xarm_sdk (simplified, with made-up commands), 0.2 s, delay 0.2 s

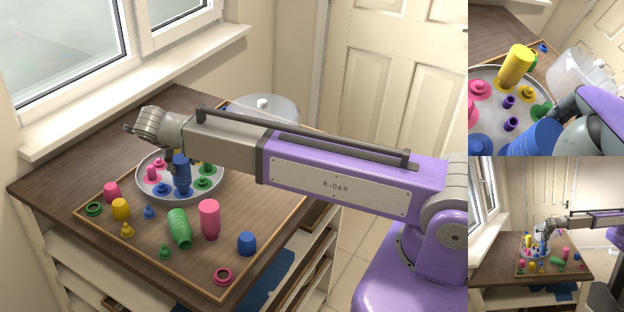R 707 1 124, 4 0 -100, 12 -99 0, 47, tips 15 15 122, 21 78 123, 4 77 123, -12 71 120, -28 72 108. Base. Camera 37 669 856, 47 -64 -61, -82 -57 -3
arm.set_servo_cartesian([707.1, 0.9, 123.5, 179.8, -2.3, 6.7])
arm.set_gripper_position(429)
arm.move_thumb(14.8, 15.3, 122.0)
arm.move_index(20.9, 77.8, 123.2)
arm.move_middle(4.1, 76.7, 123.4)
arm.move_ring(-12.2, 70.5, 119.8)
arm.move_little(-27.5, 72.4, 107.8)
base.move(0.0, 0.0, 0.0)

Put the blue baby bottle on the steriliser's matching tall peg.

arm.set_servo_cartesian([707.2, 0.9, 112.6, 179.9, -2.3, 6.7])
arm.set_gripper_position(291)
arm.move_thumb(14.8, 17.3, 122.0)
arm.move_middle(4.2, 73.5, 122.7)
arm.move_ring(-12.3, 70.5, 119.9)
arm.move_little(-27.5, 72.5, 107.8)
